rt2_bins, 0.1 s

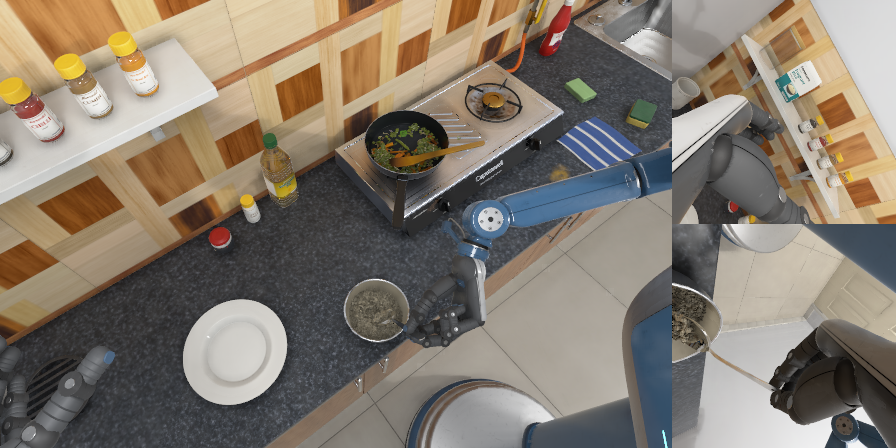R 396 -166 223, 74 66 -16, -59 52 -61, 0, tips 22 57 176, 33 74 178, 9 74 178, -14 62 79, -31 60 72. L 829 67 676, 2 -100 0, -98 -2 19, 136, tips 21 15 175, 30 -148 177, 6 -149 178, -18 -150 173, -40 -147 146. Camera 471 118 1123, 13 -50 -86, -98 -17 -5

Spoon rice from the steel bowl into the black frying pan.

0 132 125 128 135 136 126 255 128 128 128 128 128 128 128 128 128 128 128 128 128 128 128 128 128 128 128 128 128 0 128 128 128 128 128 128 128 128 128 128 128 128 128 128 128
